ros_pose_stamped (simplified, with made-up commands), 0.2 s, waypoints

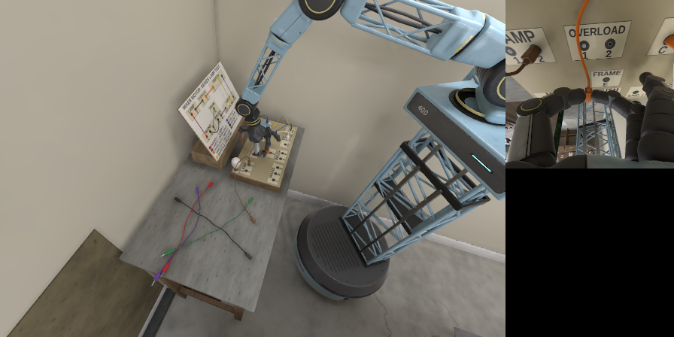R 510 -376 892, -34 20 -92, -63 -78 7, 7, tips 0 -18 157, 30 95 176, 0 12 160, -30 94 176. Base. Camera 820 333 1732, -20 -58 -79, -96 26 6
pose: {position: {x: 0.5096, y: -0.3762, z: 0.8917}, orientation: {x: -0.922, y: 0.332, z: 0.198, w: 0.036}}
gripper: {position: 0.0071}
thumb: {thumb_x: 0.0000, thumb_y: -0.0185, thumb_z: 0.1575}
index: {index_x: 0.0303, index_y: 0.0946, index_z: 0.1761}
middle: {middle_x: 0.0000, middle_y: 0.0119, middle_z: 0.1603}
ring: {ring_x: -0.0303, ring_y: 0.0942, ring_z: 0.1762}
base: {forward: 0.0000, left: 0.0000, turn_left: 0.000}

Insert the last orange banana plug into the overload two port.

pose: {position: {x: 0.5138, y: -0.3826, z: 0.8950}, orientation: {x: -0.920, y: 0.373, z: 0.118, w: 0.012}}
gripper: {position: 0.0000}
thumb: {thumb_x: 0.0000, thumb_y: -0.0148, thumb_z: 0.1551}
index: {index_x: 0.0303, index_y: 0.0942, index_z: 0.1762}
middle: {middle_x: 0.0000, middle_y: 0.0064, middle_z: 0.1576}
ring: {ring_x: -0.0303, ring_y: 0.0943, ring_z: 0.1761}
